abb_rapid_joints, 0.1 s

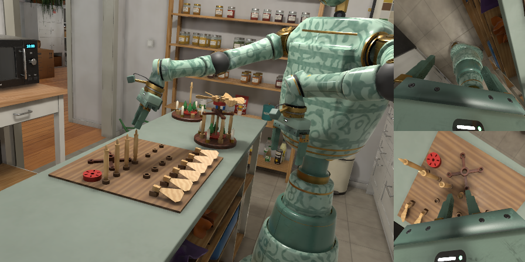R joints 71 14 -63 47 71 -81 52, 682 -178 159, 40 0 -92, 2 -100 1, 29. L joints 86 45 -107 134 99 -93 119, 298 163 160, -1 0 -100, 0 -100 0, 110. Torso joints 419. Base. Camera 945 907 504, -40 -87 -30, -92 39 10
T_ROB_R: MoveAbsJ [70.5,14.0,-63.2,47.3,70.8,-80.7,52.4], vmax, fine, tool0;
T_ROB_R: g_MoveTo 29.1;
T_ROB_L: MoveAbsJ [85.7,45.2,-106.8,133.8,98.5,-93.4,119.4], vmax, fine, tool0;
T_ROB_L: g_MoveTo 110.0;
Set_torso [418.6];
Set_base [0.0,0.0,0.0];

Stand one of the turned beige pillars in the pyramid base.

T_ROB_R: MoveAbsJ [69.3,13.8,-63.3,46.4,69.6,-77.7,50.7], vmax, fine, tool0;
T_ROB_L: MoveAbsJ [85.7,45.1,-106.8,133.7,98.6,-93.4,119.5], vmax, fine, tool0;
Set_base [0.1,0.0,0.0];
